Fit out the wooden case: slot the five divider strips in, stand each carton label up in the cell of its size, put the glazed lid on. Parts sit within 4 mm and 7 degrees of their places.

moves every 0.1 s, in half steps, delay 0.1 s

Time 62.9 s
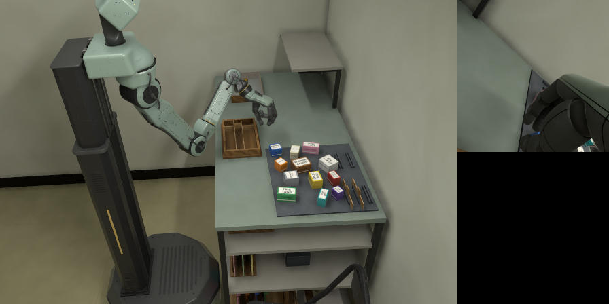C538 R534763652506597479598489481016t520539649i530574650m508574650r486548580e452761616

R592496415511526504500
R588498409515510501500
R582500407518498498500
R579502404519486496500
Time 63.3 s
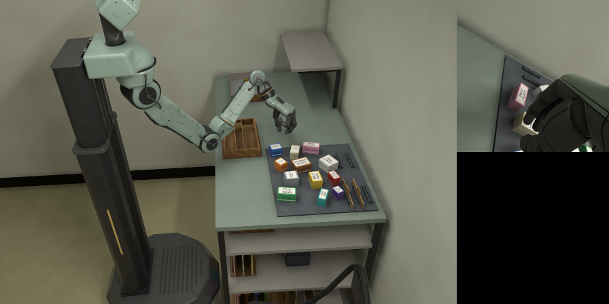C538 R553762633498599487591496459016t520539649i530574650m508574650r486548580e466756611

R578504401519476494500
R574506402523470491500
R569506402523466490500
R567506401523464490500
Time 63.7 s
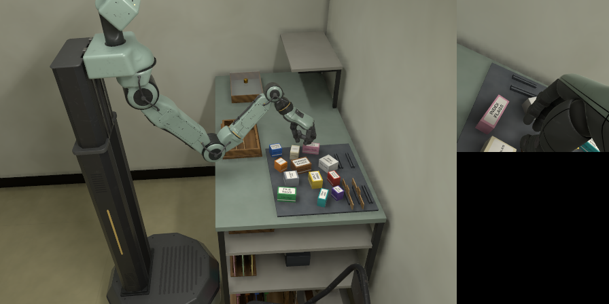C538 R572763610502600504597499476016t520539649i530574650m508574650r486548580e474757591

R569508402523466491500
R572508401523470490500
R572508399525474490500
R570506400523480490500
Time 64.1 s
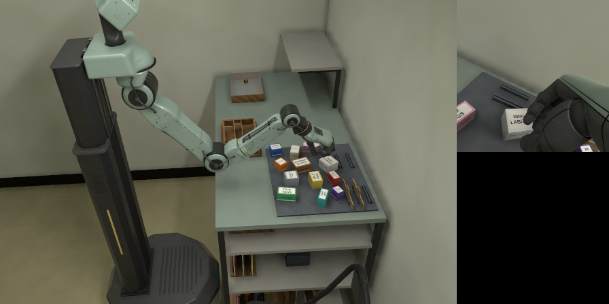C538 R588765589505597522600495499016t520539649i530574650m508574650r486548580e481752573

R569504408521486491500
R563506417518492492500
R561504425516498491500
R557504428514502490500
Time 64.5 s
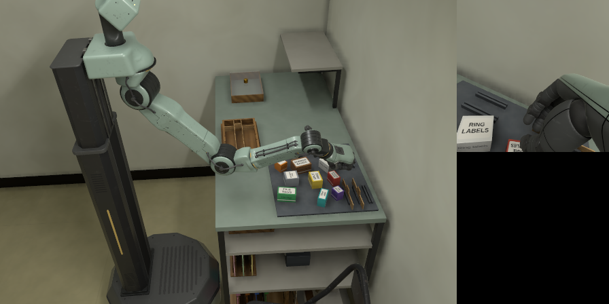C538 R602766570507593537599490507016t520539649i530574650m508574650r486548580e490741559

R549506437511502493500
R543510448508504495500
R540510455508504495500
R531518463507502494500
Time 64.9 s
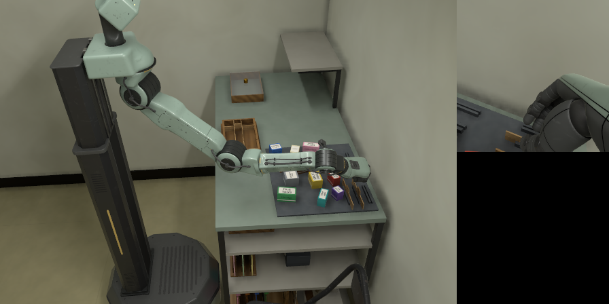C538 R613768557511589545599486504016t520539649i530574650m508574650r486548580e497729551

R519530477504498495500
R508534490501498496500
R503518499
R499504502
